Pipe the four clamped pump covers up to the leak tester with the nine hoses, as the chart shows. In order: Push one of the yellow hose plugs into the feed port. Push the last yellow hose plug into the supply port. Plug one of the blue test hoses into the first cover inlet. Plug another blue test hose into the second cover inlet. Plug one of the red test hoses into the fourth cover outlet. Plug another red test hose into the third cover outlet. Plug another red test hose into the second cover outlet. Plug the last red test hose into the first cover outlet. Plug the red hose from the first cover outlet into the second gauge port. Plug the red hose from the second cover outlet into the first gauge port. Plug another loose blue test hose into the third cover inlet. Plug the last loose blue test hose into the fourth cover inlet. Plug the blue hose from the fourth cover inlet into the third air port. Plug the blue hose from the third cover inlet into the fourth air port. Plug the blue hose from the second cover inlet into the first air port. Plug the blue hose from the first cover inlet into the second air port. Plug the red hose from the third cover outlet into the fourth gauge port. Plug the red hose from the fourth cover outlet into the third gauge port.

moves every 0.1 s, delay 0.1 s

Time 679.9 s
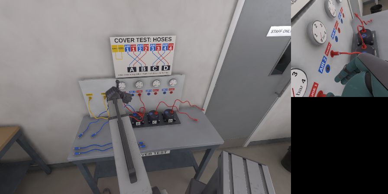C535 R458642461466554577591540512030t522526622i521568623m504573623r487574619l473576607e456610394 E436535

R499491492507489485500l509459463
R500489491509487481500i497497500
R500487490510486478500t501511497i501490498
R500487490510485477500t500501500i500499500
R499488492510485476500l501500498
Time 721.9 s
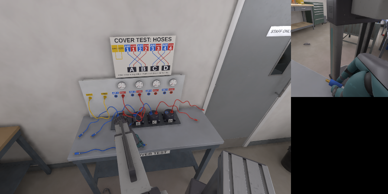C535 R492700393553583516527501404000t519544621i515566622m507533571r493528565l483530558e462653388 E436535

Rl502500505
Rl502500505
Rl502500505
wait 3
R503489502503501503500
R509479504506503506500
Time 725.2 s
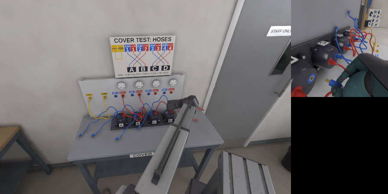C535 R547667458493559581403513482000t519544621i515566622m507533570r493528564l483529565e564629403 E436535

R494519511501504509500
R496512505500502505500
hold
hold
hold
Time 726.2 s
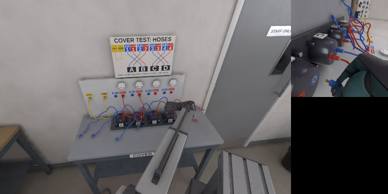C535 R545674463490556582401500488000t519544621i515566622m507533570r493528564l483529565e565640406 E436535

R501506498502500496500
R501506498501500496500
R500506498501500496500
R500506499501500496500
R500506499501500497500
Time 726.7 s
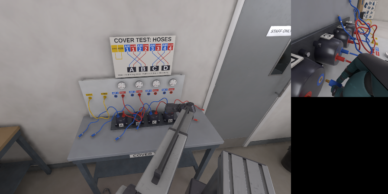C535 R546678463493554584401507488000t519544621i515566622m507533570r493528564l483529565e564642404 E436535

R500506499501500498500
R499505499
R499504500
hold
hold
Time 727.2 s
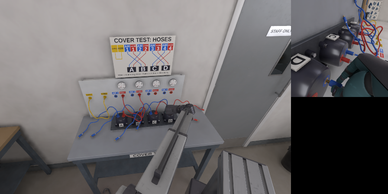C535 R546681463495553584401510488000t518544621i515566622m507533570r493528564l483529565e564644404 E436535

hold
hold
R499502500
R499503500
R499504500
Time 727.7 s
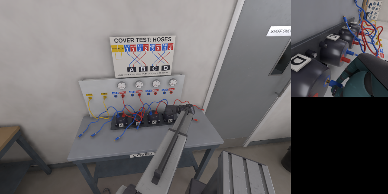C535 R546681463495553584401510488000t518544621i515566622m507533570r493528564l483529565e564644404 E436535

R499504500
R499505500
R499506500
hold
hold
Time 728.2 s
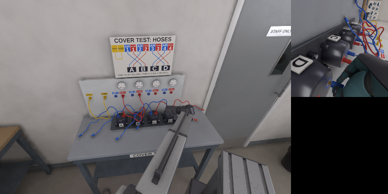C535 R546683462495553585401510488000t516544621i515566622m507533570r493528564l483529565e564646404 E436535

hold
R500502502
R501502502
R501503502
R500504502
R500505502
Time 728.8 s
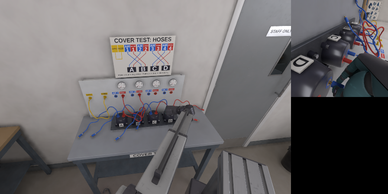C535 R547683463495553585401510488000t516545621i515566622m507533570r493528564l483529565e564646404 E436535

hold
hold
hold
hold
R500503501
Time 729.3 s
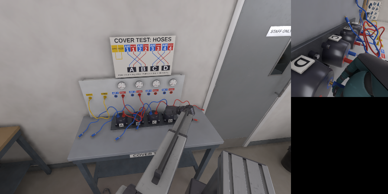C535 R547683463495553585401509488000t516545621i515566622m507533570r493528564l483529565e564646404 E436535

R500504501
hold
R499504502
R499503502t501509496i502489497l501500505
hold
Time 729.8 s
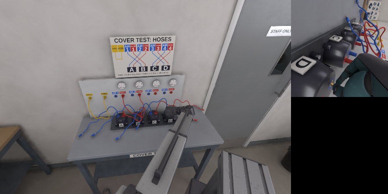C535 R547684463495553584401510488000t518548620i516563622m507533571r493528564l483529565e564647404 E436535

hold
Ri501492498l501500503
hold
hold
hold
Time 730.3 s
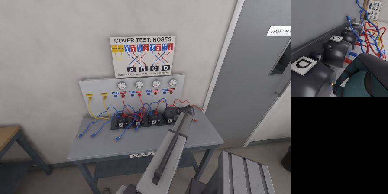C535 R546684463495553584401510488000t518548620i516562621m507533571r493529563l482528571e564647404 E436535

Rt501507497i501494499
Rt500502499i500498500
R500501502t500499500i500501500l500500499
Rl500500499
Rt500498500i500501500l500500499
Rl501500500
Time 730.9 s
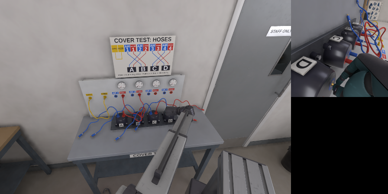C535 R547684463495553584401510488000t518547620i516564622m507533571r492528563l482528571e564647404 E436535

Rt500497500i500502500l500500501
Ri500502500
hold
hold
Rt500499500
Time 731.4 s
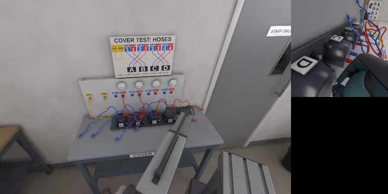C535 R547685463495553584401510488000t518544620i515568622m507533570r492528563l481528572e564647404 E436535

Ri500498500m500500501
R499499500
R499498500i501497499
hold
Ri500497499
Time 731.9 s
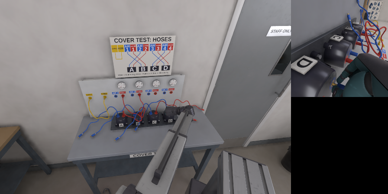C535 R547684463495553584401510488000t518543620i515568622m507533571r492528563l481528572e564647404 E436535

R499498500i499500500
hold
R498498500
Ri500499500
Rt499496501i500501501m500501503r500500503l500501500
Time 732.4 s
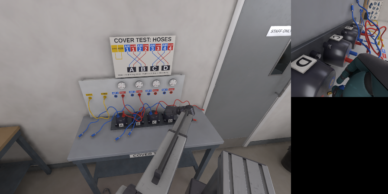C535 R547684463495553584401510488000t518543620i515567622m507533571r492528563l481528572e564647404 E436535

Rt498490502i500504501m500501507r499501510l500502501
Rt498486502m500501506l500503501
Rt499488501i500503500m499502510r499501506
Rt499492500m499502506r500501503l501502499
Rm499503505r500501503l501501500
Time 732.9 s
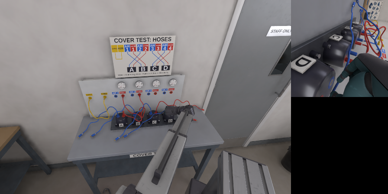C535 R546684463495553584401510488006t516531622i515570623m507534578r492529572l481530573e564647404 E436535

Rt499498500i499499500m500501503l501501500
Ri500498501m500501503r500501503l501501499
Ri500497501r500501503l501501499
Rm500501502
Rm500500502r499501503l501501499
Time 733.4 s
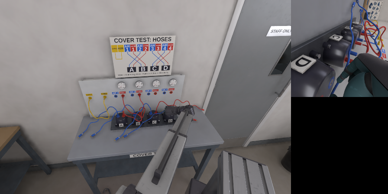C535 R547684463495553584401510488011t515527621i515569623m506536585r492531575l481532572e564647404 E436535

R499499499t500499501i500501500
R500496495m500500501l501500499
R500491488t500499500
R500487483499501500500
R498487481498501501500
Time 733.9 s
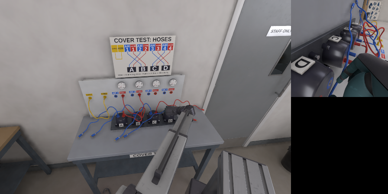C535 R547682461495553584401510488012t515526622i515569623m506536587r491532578l481532571e564645402 E436535

R495486479497503503500
R492484475494506505500
R487480468491510508500
R483478461488513511500
R479477457486514513500
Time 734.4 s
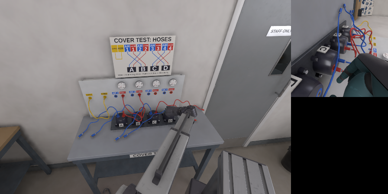C535 R544674448498560580400502497012t515526622i515569623m506536587r491532578l481532571e560637390 E436535

R477478458485515513500
R467486464484514515500
R455494472481512517500
R447502481479511518500
R444505488477510519500
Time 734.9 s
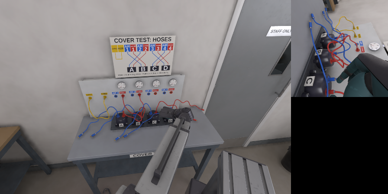C535 R529667427498581559405479525012t515526622i515569623m506536587r491532578l481532571e545628372 E436535

R445506493476511519500
R449506495476511518500
R457508494476512516500
R466510492477513515500
R469515490477512513500
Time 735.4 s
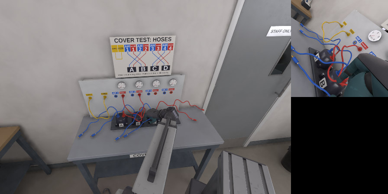C535 R502671421478595523423469555012t515526622i515569623m506536587r491532578l481532571e528630374 E436535

R466520488478510512500
R461523491479508510500
R457524496481505509500
R460527504482504507500
R467531511481505506500
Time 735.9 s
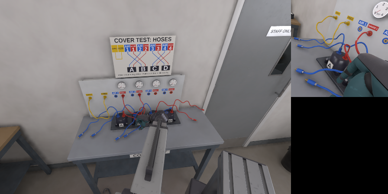C535 R482681416460591491439481577012t515526622i515569623m506536587r491532578l481532571e516638377 E436535

R478528514484506505500
R488523512488505503500
R495514507493503502500
hold
hold
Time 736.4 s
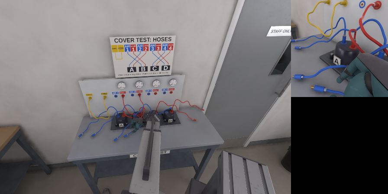C535 R472693420452583472446497584012t515526622i515569623m506536587r491532578l481532571e510649388 E436535

hold
hold
R491506498501498499500
R484512496501496498500
R479516495501495497500
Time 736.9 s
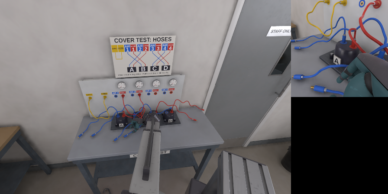C535 R470695420452583472446497584012t515526622i515569623m506536587r491532578l481532571e509650388 E436535

R478518494502495497500
R481517495502496498500
R487515495501497499500
R493513496
R495510497
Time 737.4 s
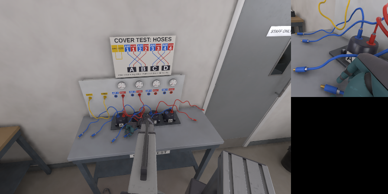C535 R461704417457585470440497580012t515526622i515569623m506536587r491532578l481532571e501656388 E436535

R497506499
hold
Rt497497501
Rt496497502
Ri500496500
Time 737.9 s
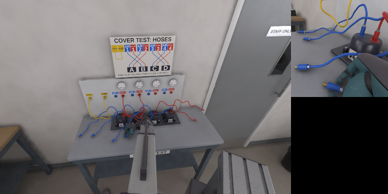C535 R461706417457585470439497579010t518528621i515569623m506536587r491532578l481532571e500658388 E436535

R498503499499500501500t497501501i501493499
R498502499499500502500t497502501i500493499
Rt497503500
R498503500i499500500
Rt497503500i500501500
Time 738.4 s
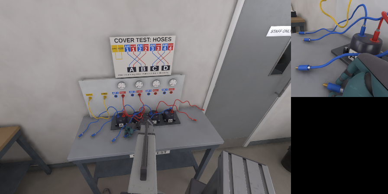C535 R460705417456584469439498579005t518530622i516562622m506536587r491532578l481532571e500658389 E436535

hold
R499503500t497503501i500498500
Rt497503500i500501500
Rt497503500
Rt496503501i500499500
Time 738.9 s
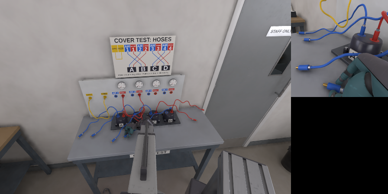C535 R460705417456584469439498579001t518534622i516563622m506536587r491532578l481532571e501658389 E436535

Ri501496499
Rt496503500
Rt496500500i500499500
Rt497508496i501491498m500499498r500499498l501500498
Rt499517493i503482495m500498496r500499496l502499496
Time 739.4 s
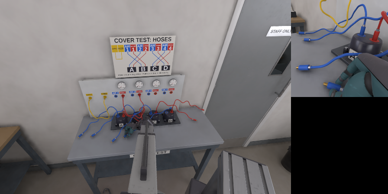C535 R460705417456584469439497579000t519536622i516562622m506536587r491532578l481532571e501658389 E436535

R498500500t499522490i504476492m500498496
R498496501m500498496r500499496l502500496
R499493501t500522490i503477492m500498496r500499496l502500496
R499491500t500517494i502483495m500499496r500499496
R499494499t499512496i500489497m501499496r500499496l501499496
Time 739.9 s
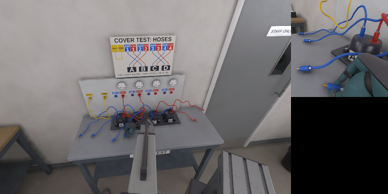C535 R460705417456584469439497579000t517537621i517560622m506534582r491530574l483531566e501657388 E436535

R499497500i501489497m501499496r500499496l501499496
Rt500514495m500499496r500499496
Rm500499496r500499496l501500497
Rm500499496r500499496
hold
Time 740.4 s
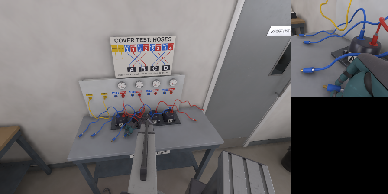C535 R460703417456584469439497580000t515535622i517558622m507532575r492529569l484530559e501656388 E436535

Rm500500497r500500496l500501499
Rt502517494i501487496
R499498500t503525489i503479492m500501499r500501498
R499496500t504528487i504476490m500501499r500501498
R499495500r500501498
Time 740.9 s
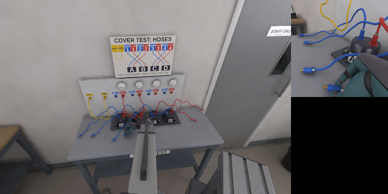C535 R460703417456584469439497580000t515535622i516558622m507532572r492528565l483531557e501655388 E436535

R499495500i504476490m500500499
R499496500r500500498
R499496500
hold
hold
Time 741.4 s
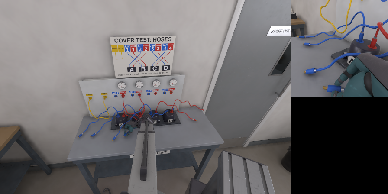C535 R460700417456584469439497579000t513536622i517558621m507532570r492529565l483531557e500653388 E436535

hold
hold
hold
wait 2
R500500499l502499507
hold
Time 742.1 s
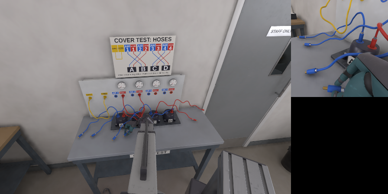C535 R460700417456584469439497579000t513536622i517557621m507532570r492529564l483531557e501653388 E436535

R499500500
Rl502499507
hold
Rl502500507
hold
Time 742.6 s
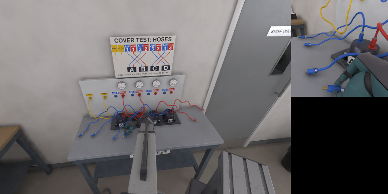C535 R460700417456584469439497579000t513536622i517557621m507532570r493529566l483529563e501653388 E436535

hold
hold
R492497496499500500500
R484494491497500499500
R477492488496499499500
R474490487496499500500
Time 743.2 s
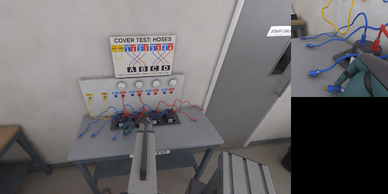C535 R457699415456584468439499580000t513536622i517557621m507532570r493529563l483529568e498652387 E436535

R473489486496499500500
R474489485496499499500
R474489485496499499500
R474487486496499500500
R476484487496499499500
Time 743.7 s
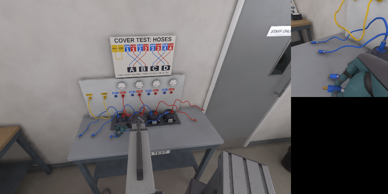C535 R446694408458582462438505578000t513536622i517557621m507532570r493529563l483529568e487647383 E436535

R478480487496500499500
R480473488495500498500
R482467489495500498500
R484464491495500497500
R486463492495501497500
